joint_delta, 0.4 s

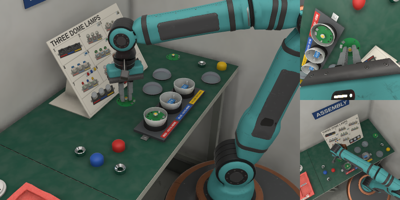R joints -45 -20 122 0 77 68, 337 277 913, 0 1 -100, 40 92 1, 15. Camera -503 890 1612, 63 -54 -57, -65 -76 0

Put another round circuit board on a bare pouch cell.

R607407561496534415494
